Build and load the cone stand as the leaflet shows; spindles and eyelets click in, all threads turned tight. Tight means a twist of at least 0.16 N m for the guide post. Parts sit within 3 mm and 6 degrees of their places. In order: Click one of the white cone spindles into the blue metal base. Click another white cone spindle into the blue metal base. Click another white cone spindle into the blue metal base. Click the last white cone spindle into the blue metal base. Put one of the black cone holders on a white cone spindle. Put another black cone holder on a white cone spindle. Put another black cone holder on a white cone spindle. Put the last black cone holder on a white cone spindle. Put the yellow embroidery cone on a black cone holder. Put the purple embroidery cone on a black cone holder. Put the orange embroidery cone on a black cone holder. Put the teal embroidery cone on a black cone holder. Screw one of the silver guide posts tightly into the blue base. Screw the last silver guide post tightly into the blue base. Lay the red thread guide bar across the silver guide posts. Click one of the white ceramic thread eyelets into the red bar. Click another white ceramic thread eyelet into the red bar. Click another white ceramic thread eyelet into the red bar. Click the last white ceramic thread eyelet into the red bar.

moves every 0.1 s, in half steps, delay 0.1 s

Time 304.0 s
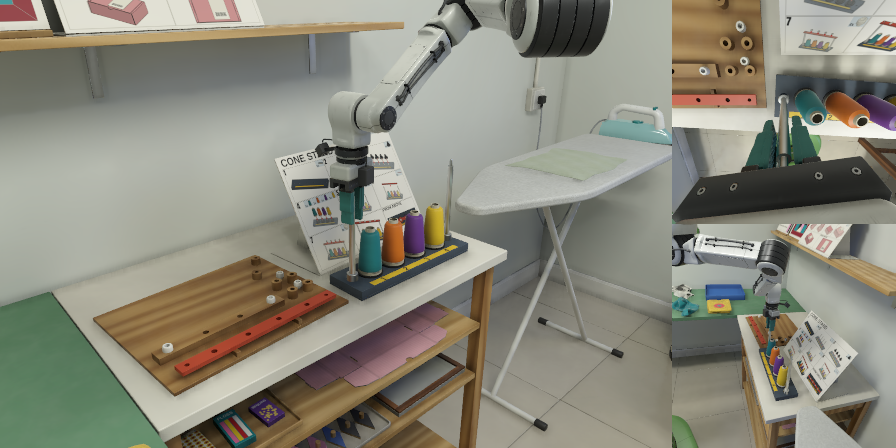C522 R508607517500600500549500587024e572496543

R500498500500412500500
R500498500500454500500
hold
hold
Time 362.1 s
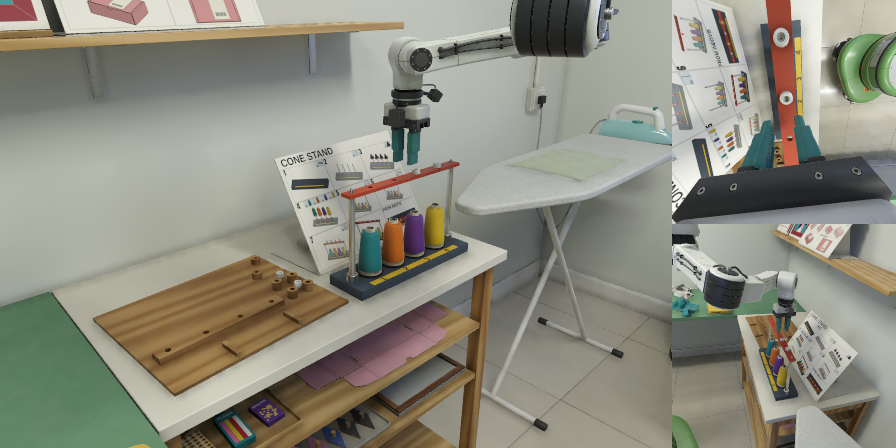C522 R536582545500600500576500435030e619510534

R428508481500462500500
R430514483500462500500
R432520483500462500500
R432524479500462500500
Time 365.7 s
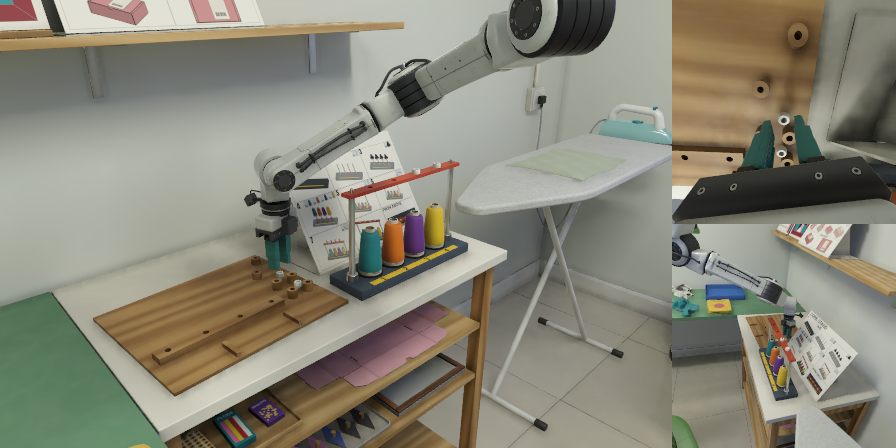C522 R465638528500600500553500585030e542539528

R500536500
R500524500
R500512500
hold
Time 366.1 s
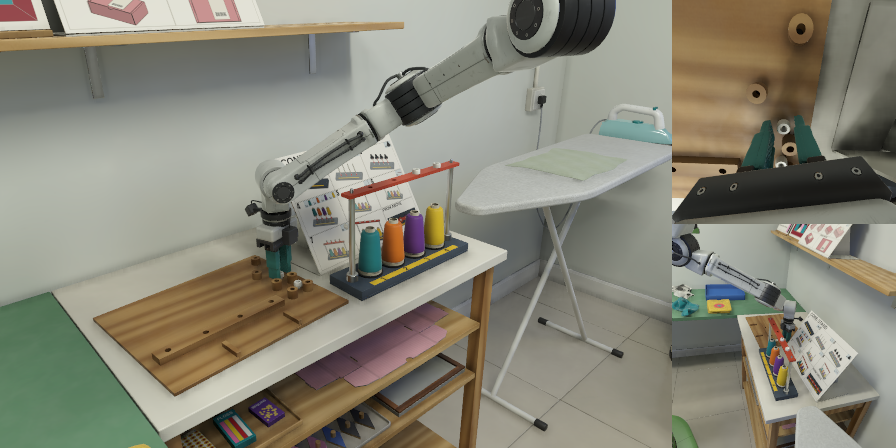C522 R465645528500600500553500585030e540543525

hold
R500500500500500500470
hold
hold
hold
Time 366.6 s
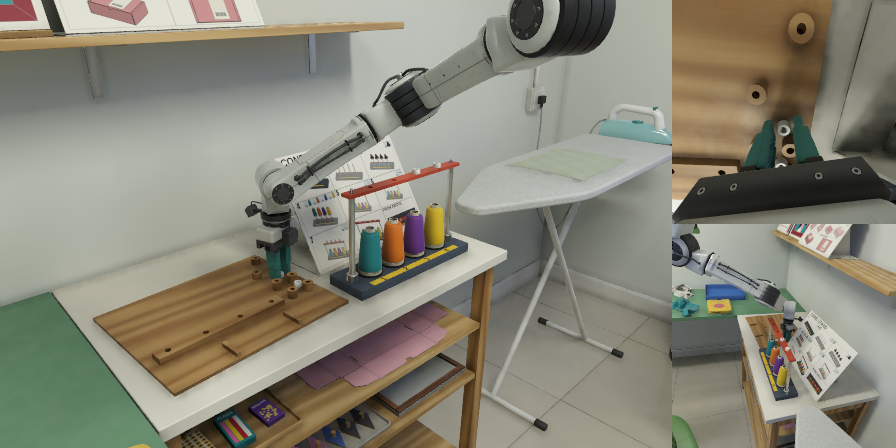C522 R465645528500600500553500585022e540543525

hold
hold
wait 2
R500478500
R500456500
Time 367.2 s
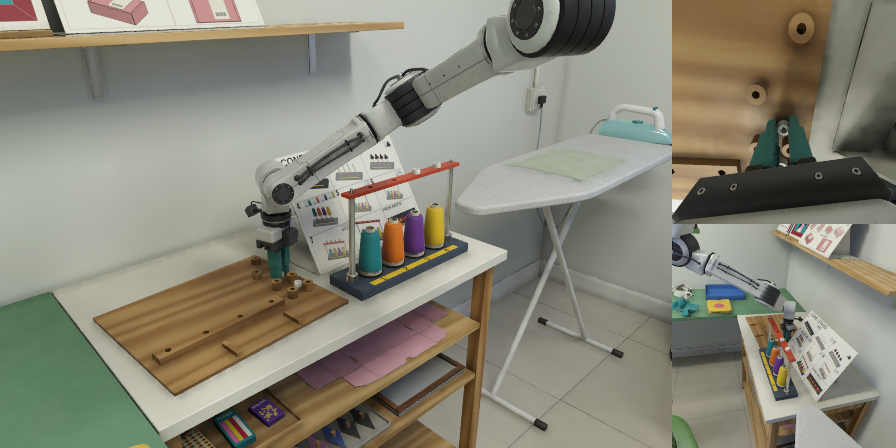C522 R465645528500600500553500585017e540543525

R502432500e512456528
R504416498
R508402502
R512396502
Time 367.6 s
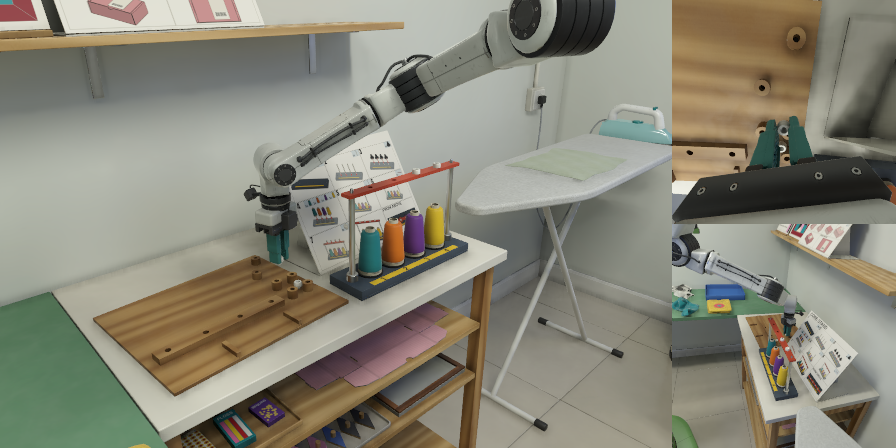C522 R466630528499600501553500585017e545533532

R520396506498498498500e532434531
R530398508498496498500e540430531
R548408511500496500500
R564418513500496500500
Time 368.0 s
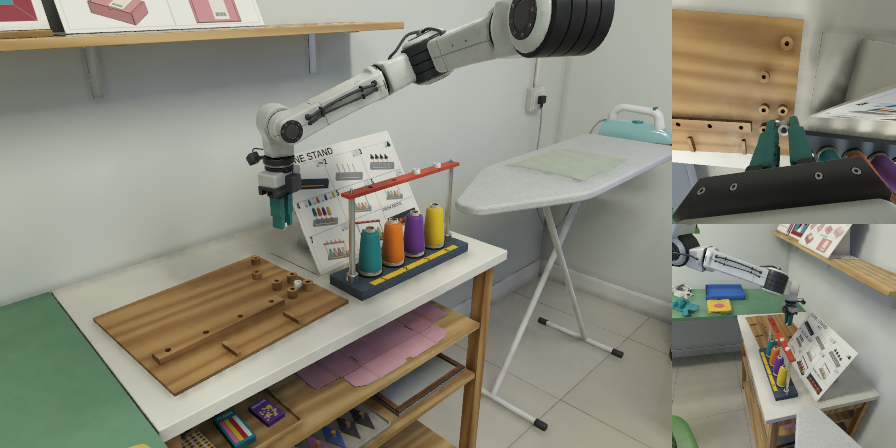C522 R471609530500600500551500586017e553519538

R576430515500496500500
R584438517500496498500
R590444517498496498500
R592446515498496500500e594450509
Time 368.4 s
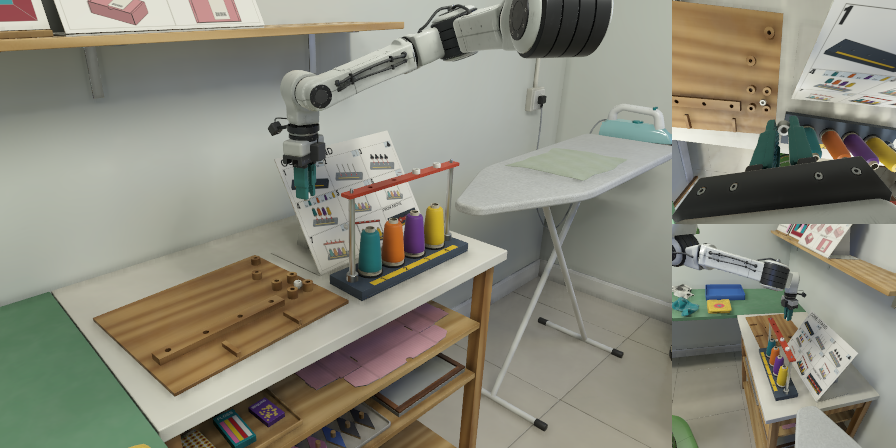C522 R487594533500600501549499587017e572510543

R594450515500496500500
R596456513500496500500
R600470508500496498500
R602482506498496498500
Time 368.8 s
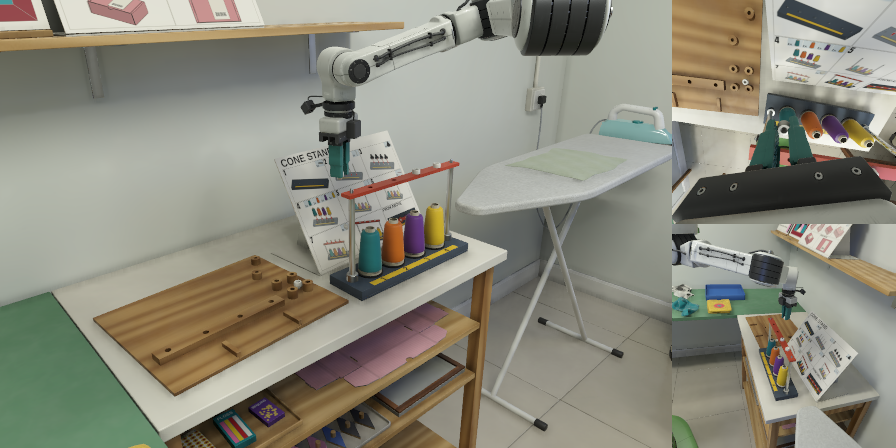C522 R507585536499600501546500589017e592501542

R596496505
R588506503500498500500
R572512501e564490479
R558512503e550494481
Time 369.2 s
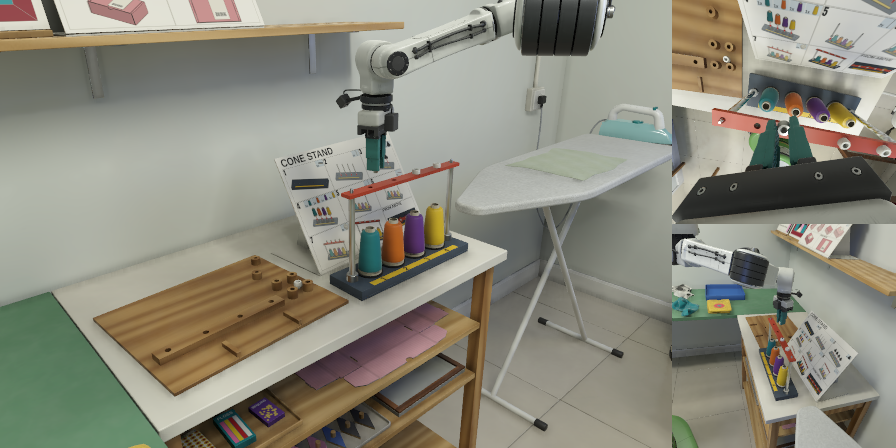C522 R524584537500600500545500590017e606500539

R538510505
R522506504
R510502502
R506502502
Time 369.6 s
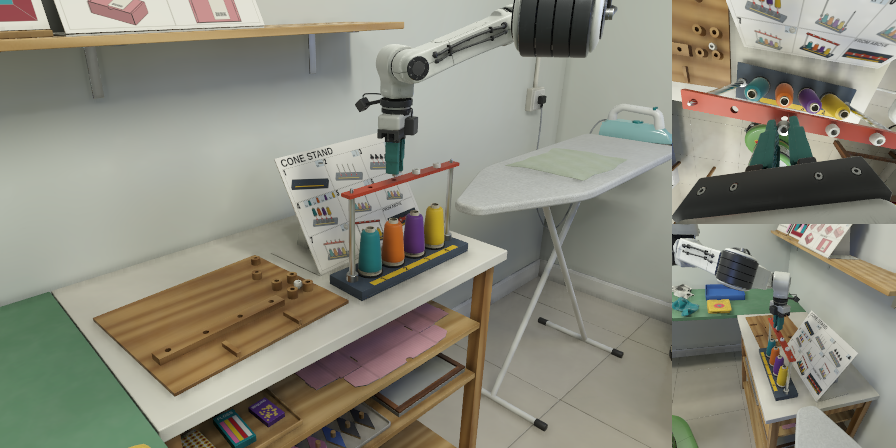C522 R533586538500600501544500590017e615499536

hold
hold
hold
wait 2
R496504500
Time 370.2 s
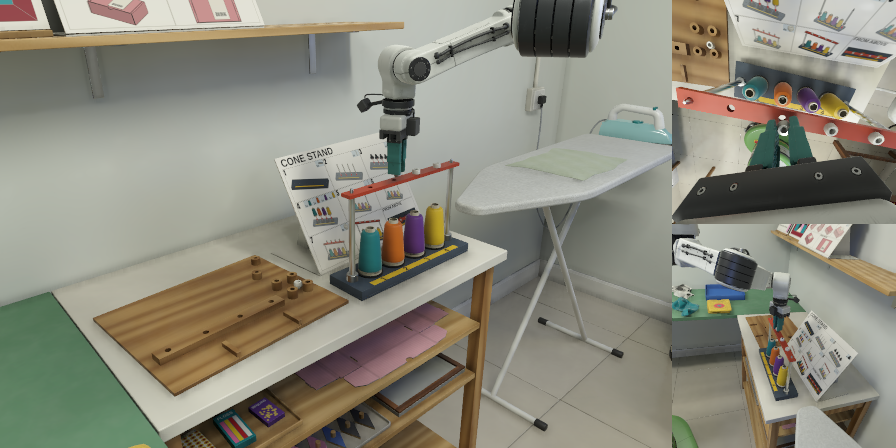C522 R533586538500600501544500590017e615499536

R492510500
R492514500
R496514500
R500512500
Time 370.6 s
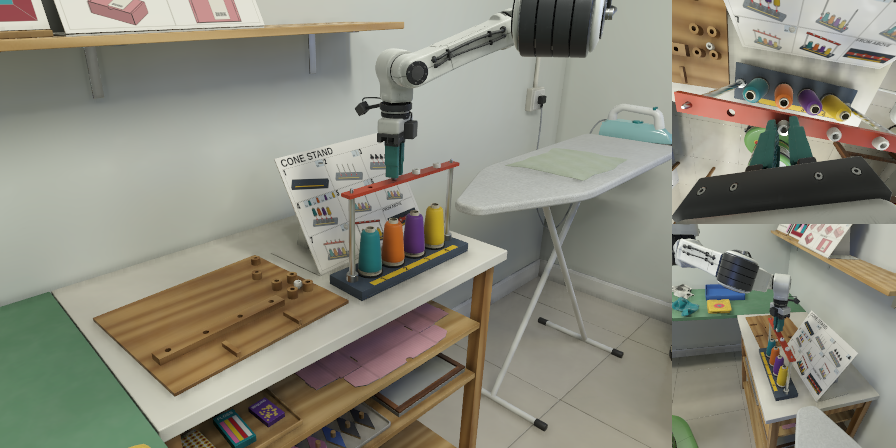C522 R532589538500600500544500590017e614501537

R500512500
hold
hold
R500514500
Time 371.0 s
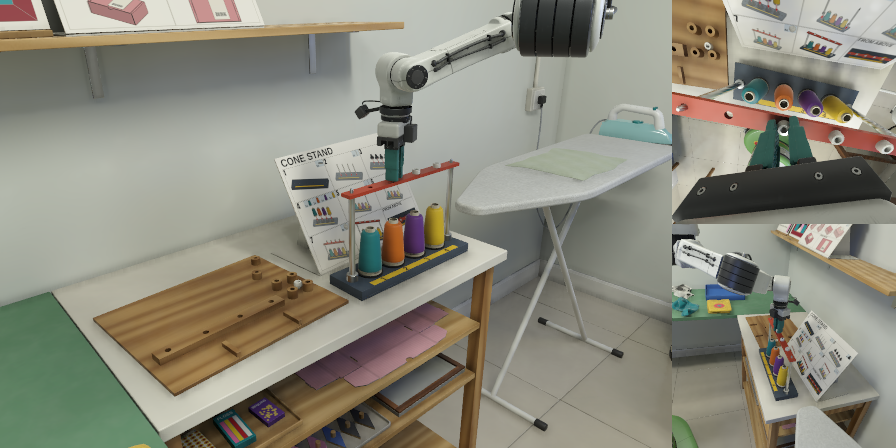C522 R532590538500600501544500590017e613502537

R500522500
R502522498
hold
R502518498500500500500
hold
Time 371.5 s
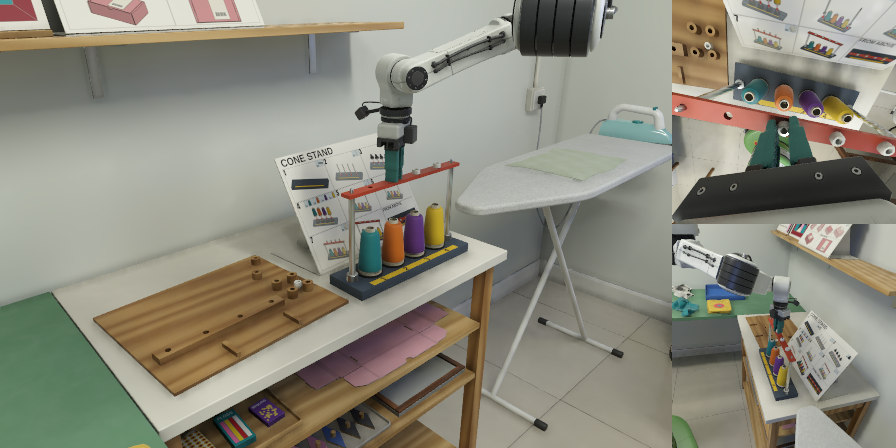C522 R532591538499600501544500590017e613503537

hold
R502508500
R502500500500500500513
R502498500
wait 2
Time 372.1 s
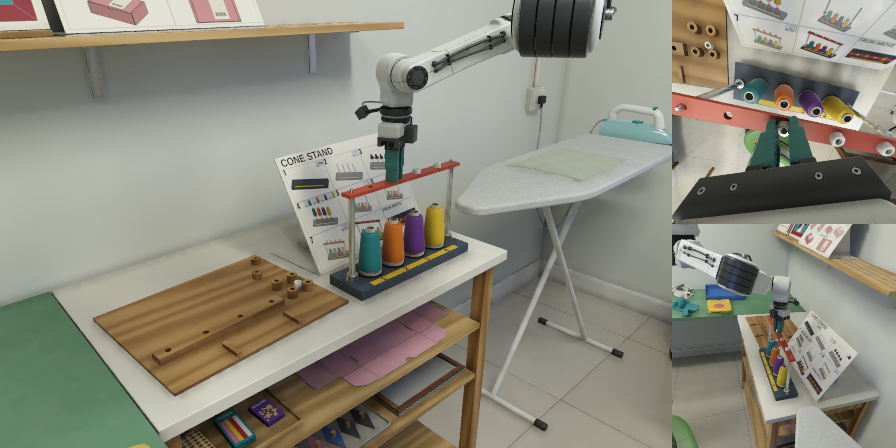C522 R532591538499600500544500590017e614503537

hold
hold
R500498500
R500486498
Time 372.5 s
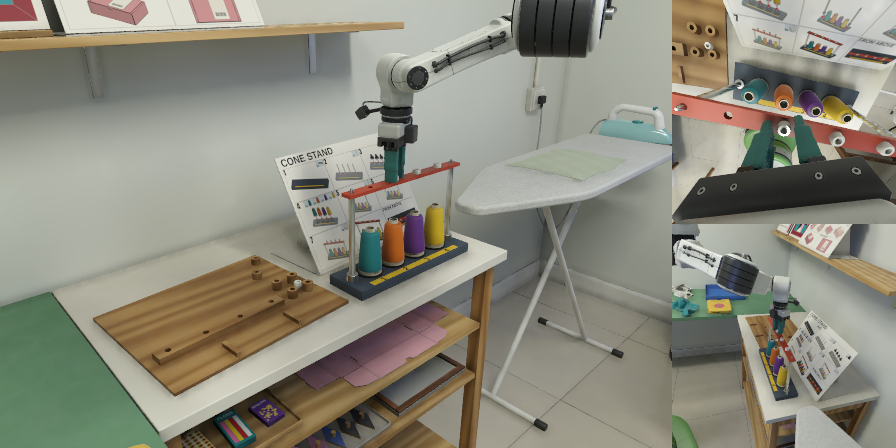C522 R532590538499600501544500590030e614503537

R500474498500500500470
R500478500
hold
hold
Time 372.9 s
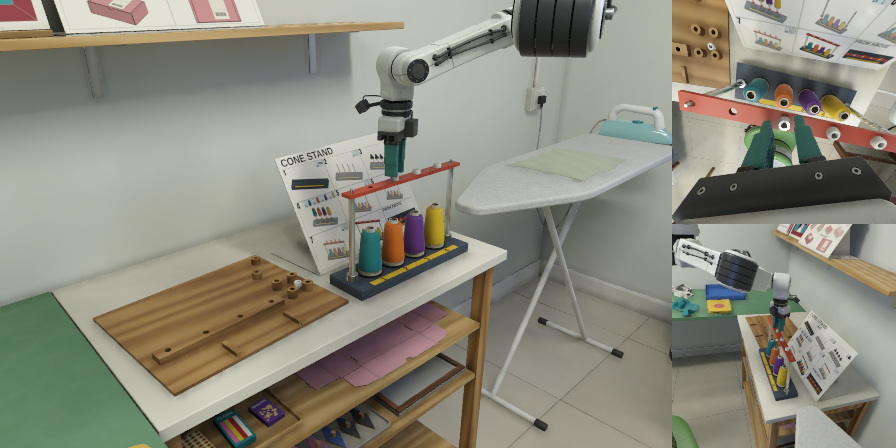C522 R532587538499600501544500590023e614500536

hold
hold
hold
hold
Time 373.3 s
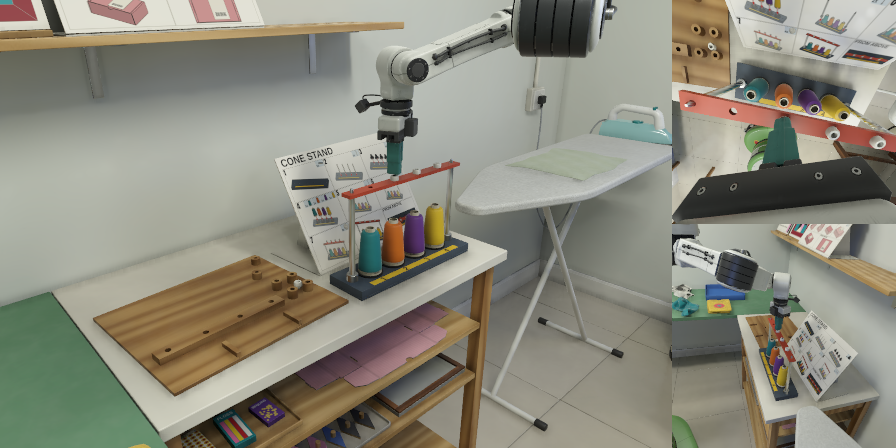C522 R532587538499600501544500590000e614500536

hold
R500506500
R500514500
R500518498
R500518498
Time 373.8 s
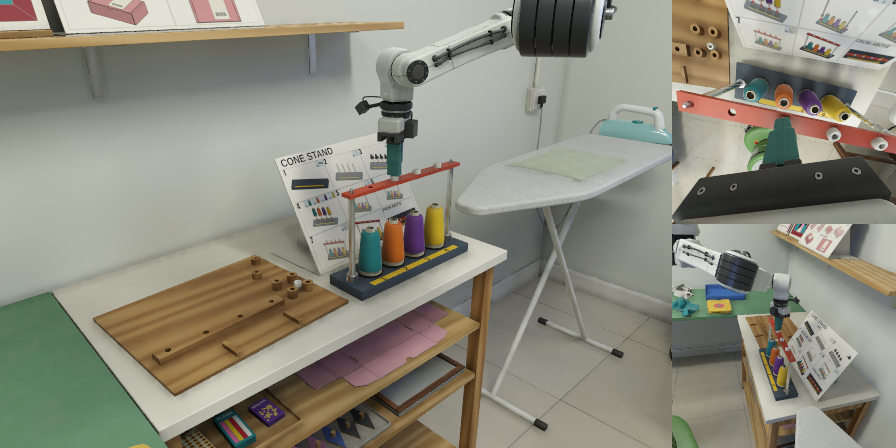C522 R532588538499600501544500590000e614501536

R500526500
R500532500
R500534498
hold
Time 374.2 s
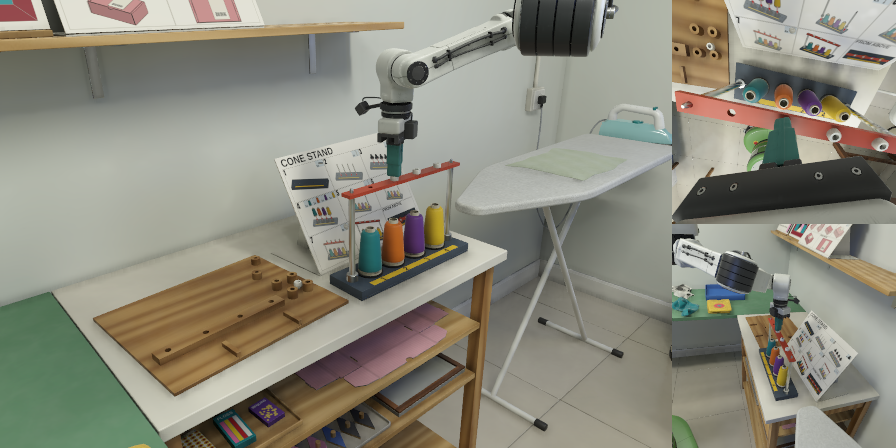C522 R532588538499600501544499590000e614502537

hold
R500516498
R496500500498500500527
R476488508
R450482519500502500500
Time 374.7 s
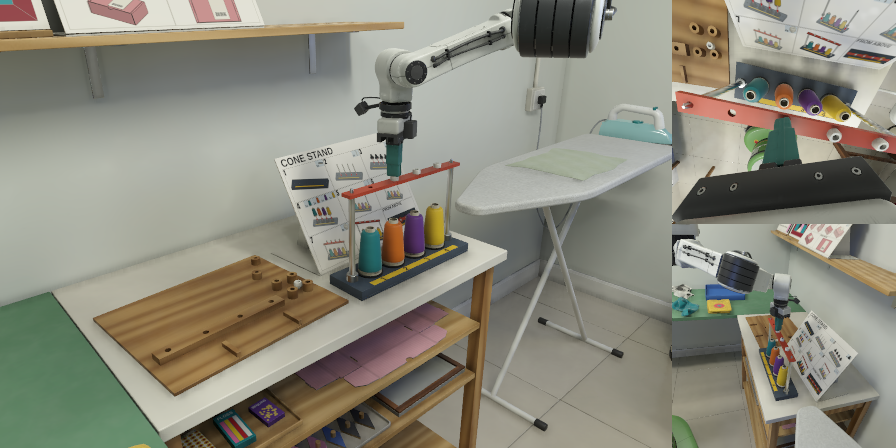C522 R530587539500600500544500590001e612501537

R424490521500506500500e430496525
R406508515500510500500
R400528504502512500500
R404544489502512500500
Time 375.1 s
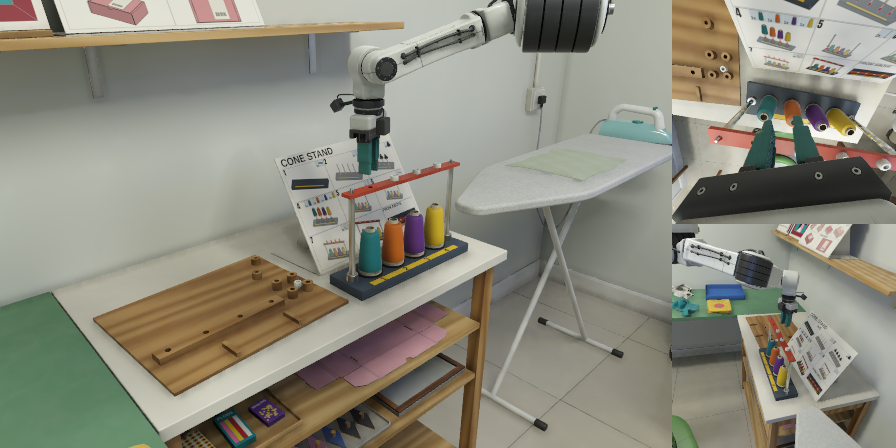C522 R513589542500600500549500587027e595504542

R412554481500512502500
R418564477500512502500
R424570473500512500500
R429574465500510500500
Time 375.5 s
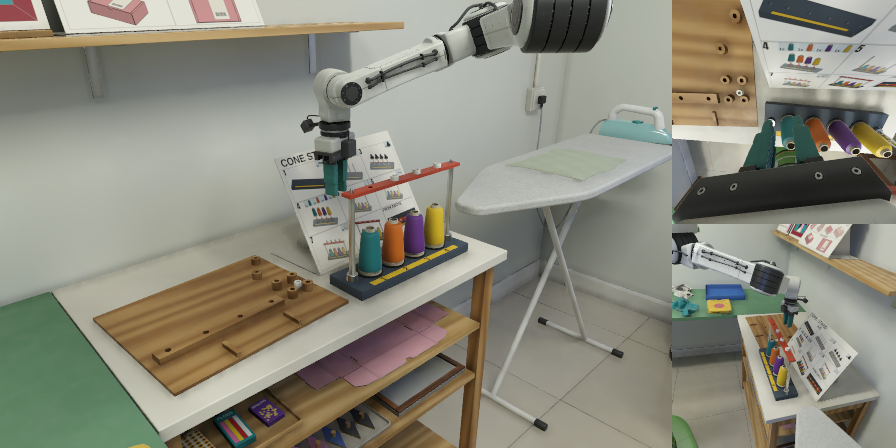C522 R497600538500600500556500583027e581512543

R435574457502510500500e428554487
R441574449502512502500e432554483
R447574443500512502500e438556479
R451574443500512502500
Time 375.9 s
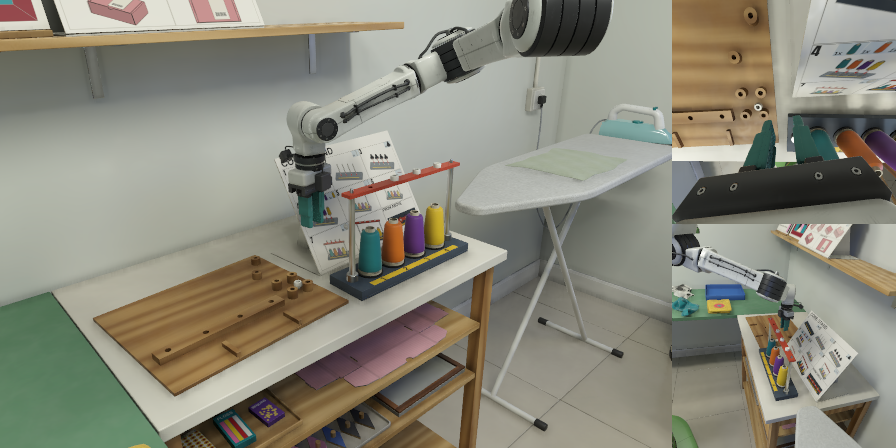C522 R484615528500600500562500578027e565524540

R459578451500512500500
R469578462500510500500
R482572476500506500500
R490560486502504502500
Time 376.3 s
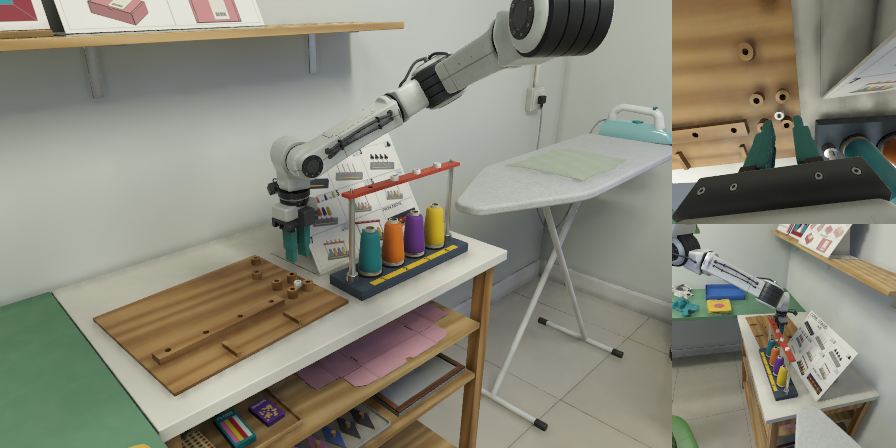C522 R476631519500600500568500573027e554536534

R496540494
R500524496
R500512500500500500500
R500506500
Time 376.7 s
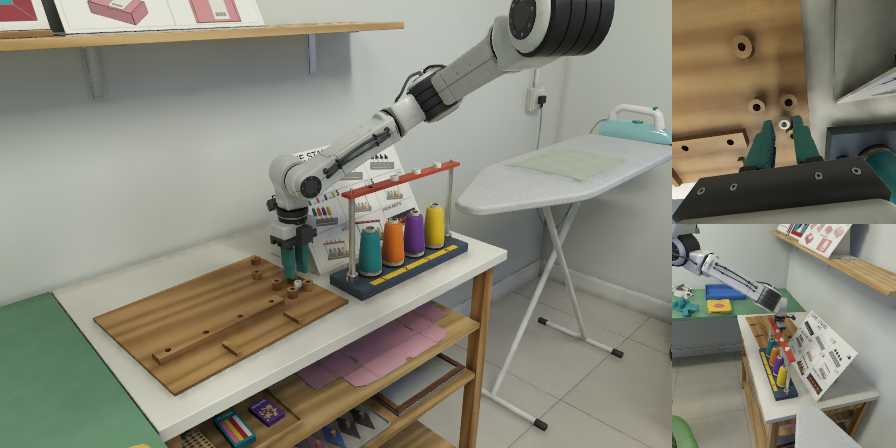C522 R476639518500600500569500572027e552542530

hold
R500500500
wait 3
R500508500
R498514500
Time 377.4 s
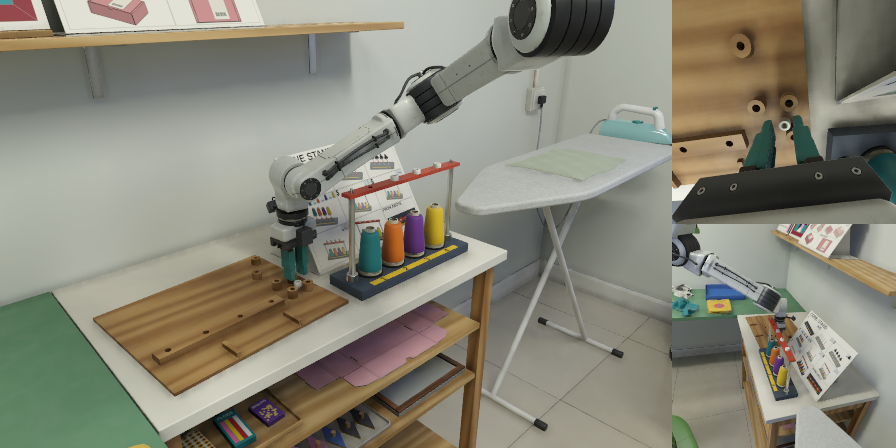C522 R476640518500600500569500572027e552543530

R498518500
R500518500
R502516500
R500512500
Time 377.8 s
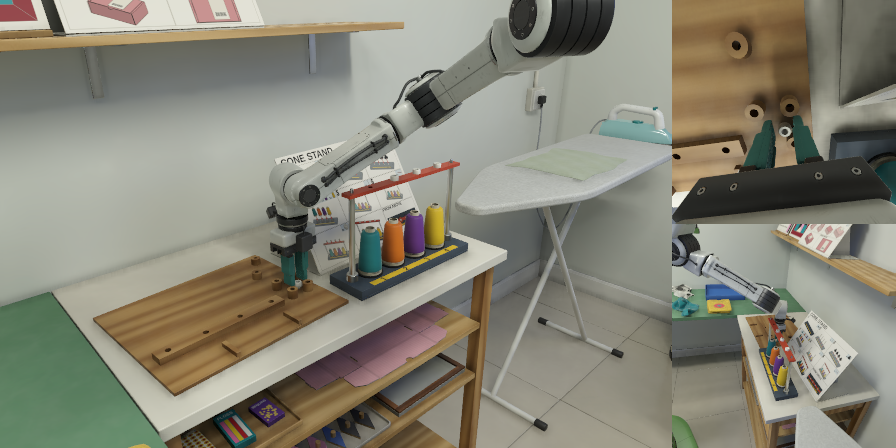C522 R475644518500600500569500572027e551545528

R500506500
hold
hold
R500500500500500500473
hold
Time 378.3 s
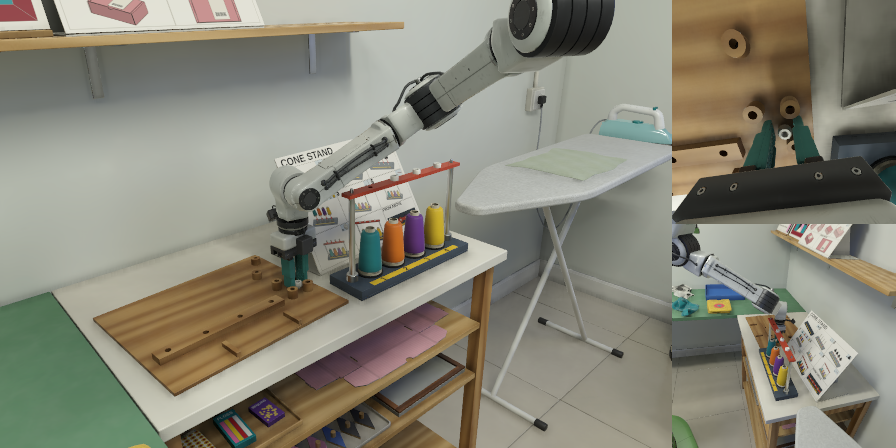C522 R475645518500600500569500572027e551546528

hold
hold
hold
hold
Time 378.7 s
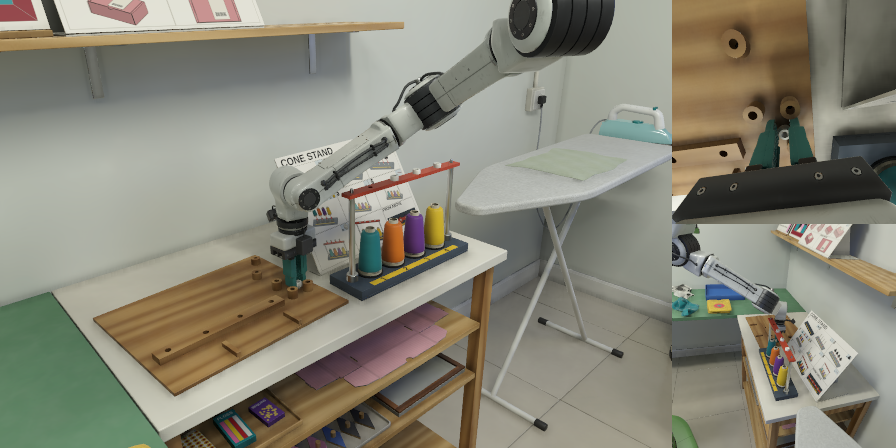C522 R475645518500600500569500572018e550546528

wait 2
R500482500
R500464500
R502444500e508464520
R502430498e508456524
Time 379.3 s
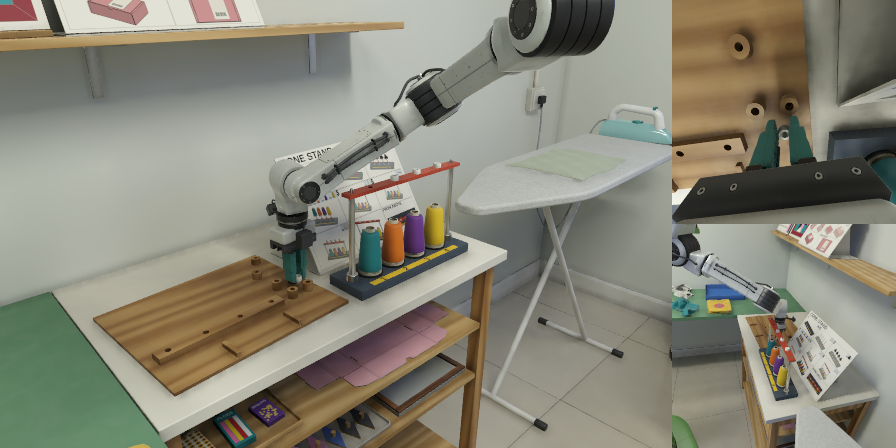C522 R475639518500600500569500572018e552542530

R500408500e512446528
R502394500500498500500e514440528
R504386500500496500500
R506386500498496498500
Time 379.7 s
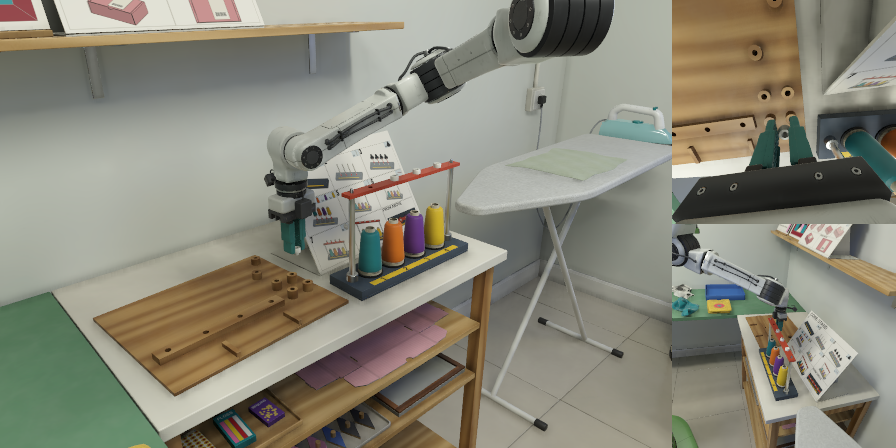C522 R476618518499600501568500573018e555530536

R508386500498494498500
R512386500
R522392500500494500500e524432518
R532404500e532436516
